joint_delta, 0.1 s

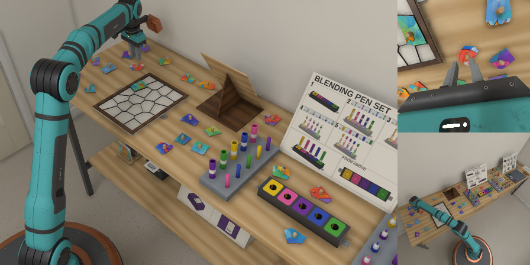R joints -57 26 73 -1 82 26, 520 716 71, 0 -1 -100, -52 85 -1, 27. Base. Camera 370 -842 1092, 19 69 -69, 96 -27 -1

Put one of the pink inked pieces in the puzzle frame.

R497511491502496501500 B500500500
